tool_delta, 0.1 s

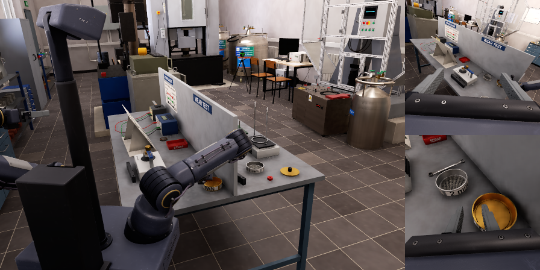R -30 772 1388, 5 56 83, 100 0 -6, 35. L -644 304 1079, 46 18 87, 89 -12 -45, 110. Base. Camera 848, -1 36 93, 100 4 0

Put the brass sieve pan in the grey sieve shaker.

R494500531 L500500500 B500500500
